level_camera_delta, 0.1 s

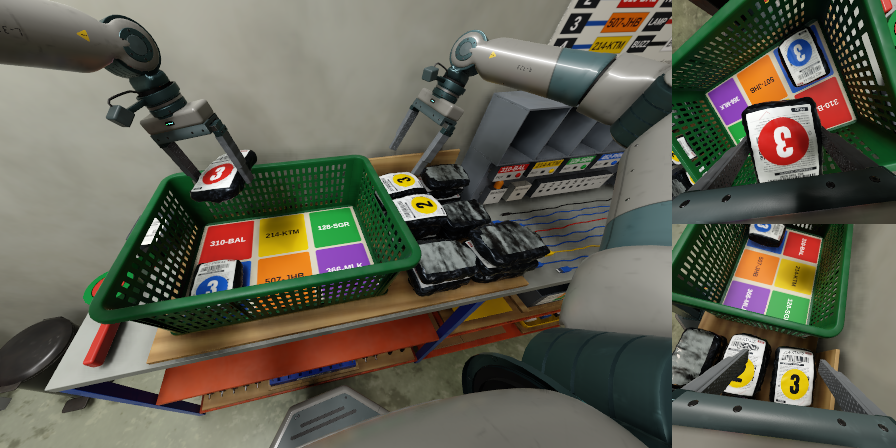R 201 335 592, -38 92 -8, -28 -3 96, 128. L -266 313 447, 23 97 5, -97 23 12, 116. Base. Head -18 46. Camera 595, 0 72 69, 100 0 0

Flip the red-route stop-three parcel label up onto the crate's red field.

R510526524506499475500 L455523505494481514490 B500500500 E501500
